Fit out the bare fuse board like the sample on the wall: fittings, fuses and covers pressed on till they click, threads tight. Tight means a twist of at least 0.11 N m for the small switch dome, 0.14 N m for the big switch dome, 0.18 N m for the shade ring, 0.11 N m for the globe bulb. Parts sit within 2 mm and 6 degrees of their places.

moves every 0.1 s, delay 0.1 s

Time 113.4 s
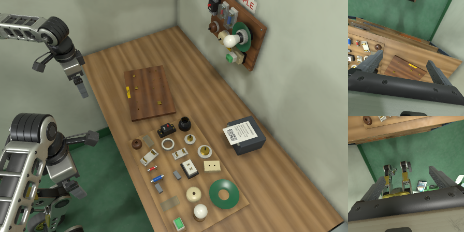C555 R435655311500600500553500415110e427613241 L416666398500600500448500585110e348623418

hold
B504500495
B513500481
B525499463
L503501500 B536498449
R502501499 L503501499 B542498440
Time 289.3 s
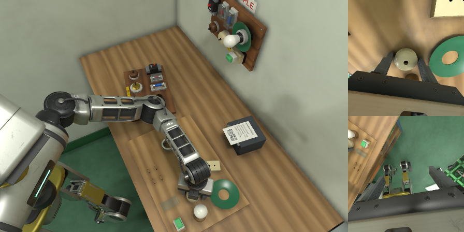C555 R462655247500600500478500402110e407613203 L516732324500600500597500477060e478685385

L500500500500500500497
hold
L500500500500500500497
hold
L500500500500500500497
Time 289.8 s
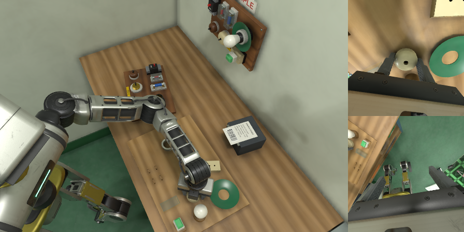C555 R462655248500600500478500402110e407613203 L516732324500600500597500477054e478685385

hold
L500500500500500500497
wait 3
L500491501
L498483503500499500500
L494478511500496500500
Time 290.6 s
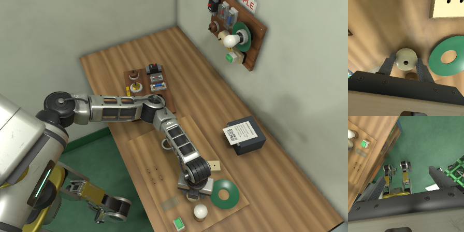C555 R462655247500600500478500402110e407613203 L515729324500600500597500477052e479683386

L489478521500494500500
L484483533500491500500
L479490543500489500500
L477494547500492501500
L476496547500495501500
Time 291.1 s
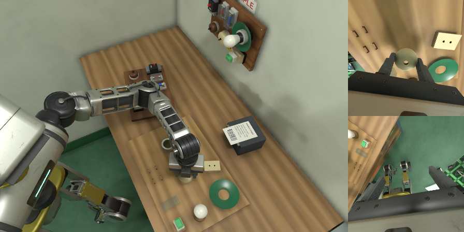C555 R462655248500600500478500402110e407613203 L506721343500600500600500492052e471681405

L476497546500495500500
L476497547500493500500
L476497547500491501500
L477497547500490501500
L477496547500488501500
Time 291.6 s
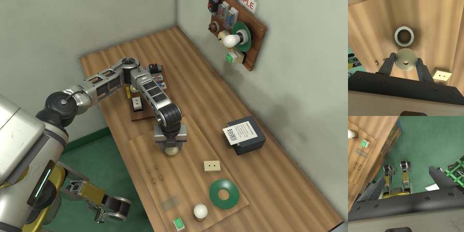C555 R462655248500600500478500402110e407613203 L493719369500600500600500507052e451673428

L476496547500487501500
L476497547500485500500
L477497547501483500500
L477496547501482500500e449463511
L477496547500481500500
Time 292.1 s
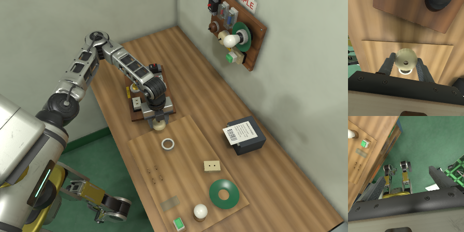C555 R462655247500600500478500402110e407613203 L480717396500600500593499536052e423653439

L476496547500480501500
L476497547500479501500
L477497547500481500500
L477496547500484500500
L476496547500486500500
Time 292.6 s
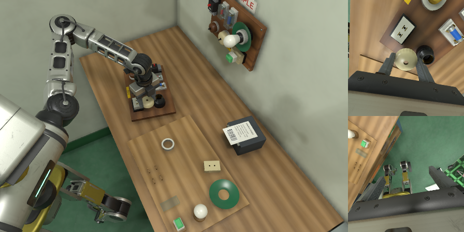C555 R462655247500600500478500402110e407613203 L467715422500600500574500567052e400638437

L476496547500487500500e472491491
L477498546501487501500e477496493
L478501544501488501500
L482508536500490500500
L487515526500493500500
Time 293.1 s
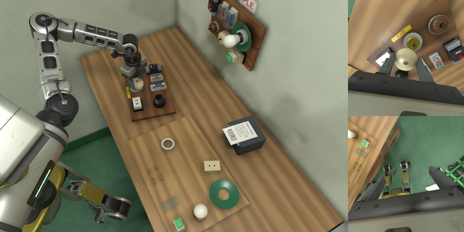C555 R462655247500600500478500402110e407613203 L455716446500600499556500583052e389635433

L493517514501496500500
L498515505501498500500
L499509501
hold
hold
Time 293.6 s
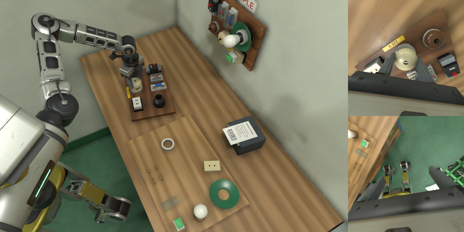C555 R462655248500600500478500402110e407613203 L453722449500600500553500585052e390636434

hold
L500504499
L499507499
L499509500
L500509500
L500507500
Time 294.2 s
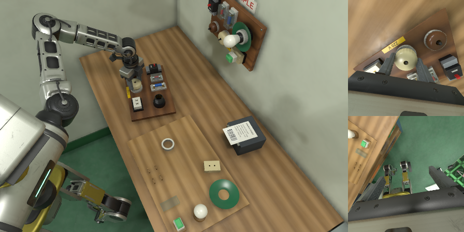C555 R462655247500600500478500402110e407613203 L453725449500600500553500585052e391636434

L500505500500502500500
L500503500500512500500
L500503500500525500500e498506501
L500502500500539500500
L500502500500550500500
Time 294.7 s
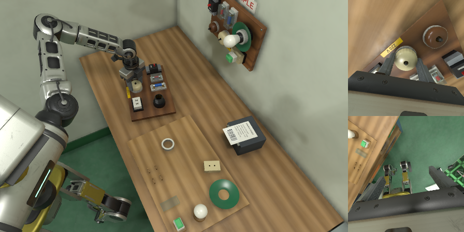C555 R462655247500600500478500402110e407613203 L453726449500600500568500573052e391638434

L500502500500554500500e499508502
L500502500500555500500
L500502500500555500500
L500502500500555500500e498506501
L500502500500555500500
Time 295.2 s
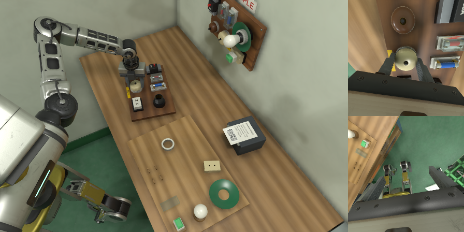C555 R462655247500600500478500402110e407613203 L453726449500600500596500473052e389641435

L500502500500555500500
L500502500500555500500e498506501
L500502500500555500500
L500502500500555500500
L500502500500555500500e497504500
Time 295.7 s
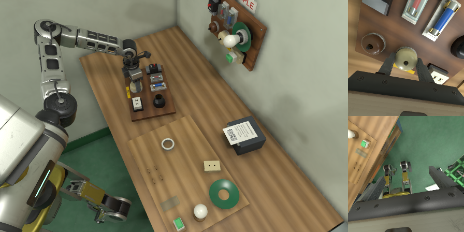C555 R462655247500600500478500402110e407613203 L453726449500600500526500403052e389643435

L500502500500555500500
L500502500500554500500e497504500
L500502500500554500500
L500502500500555500500e497504500
L500502500500555500500
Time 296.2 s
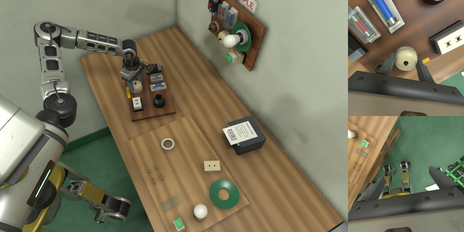C555 R462655247500600500478500402110e407613203 L453727449500600500431500428052e388645435

L500502500500555500500
L500502500500555500500e497503500
L500502500500555500500
L500501500500555500500e497505500
L500501500500554500500
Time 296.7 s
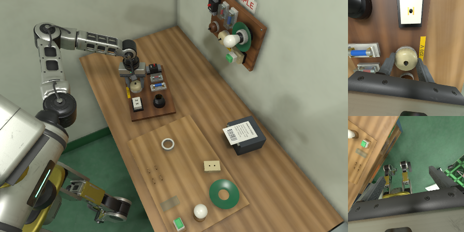C555 R462655247500600500478500402110e407613203 L453727449500600500403500523052e387647435

L500501500500547500500
L500501500500537500500
L500501500500521500500
L500501500500507500500
hold
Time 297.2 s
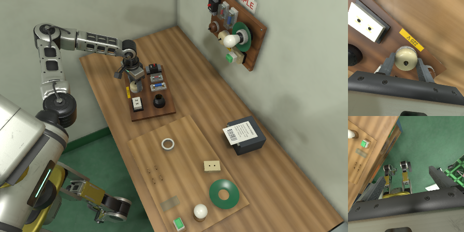C555 R462655247500600500478500402110e407613203 L453727449500600500437500578052e387647435

hold
L500501500500500500507
hold
hold
hold
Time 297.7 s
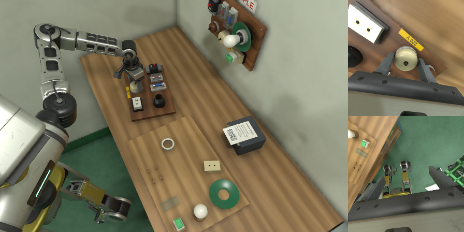C555 R462655248500600500478500402110e407613203 L453727449500600500437500578059e387647435

L500500500500493500500e498503500
L500500500500481500500
L500500500500467500500
L500500500500455500500e500498500
L500500500500449500500
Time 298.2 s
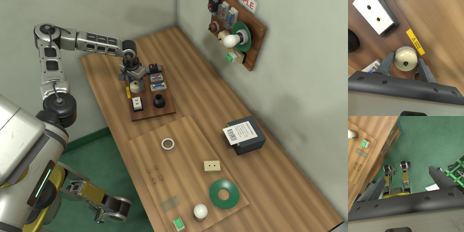C555 R462655247500600500478500402110e407613203 L453727449500600500409500541059e387647435

L500500500500447500500
L500500500500446500500e501500500
L500499500500446499500
L500499500500446499500
L500500500500446500500e501497500
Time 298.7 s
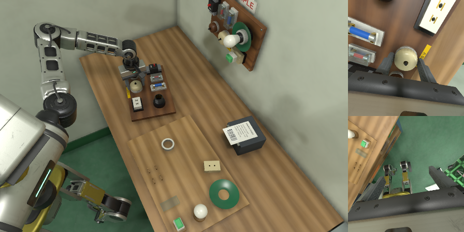C555 R462655248500600500478500402110e407613203 L453727449500600500418500443059e387645435

L500500500500446500500
L500500500500447500500
L500500500500447500500e502498500
L500500500500446500500
L500500500500446500500
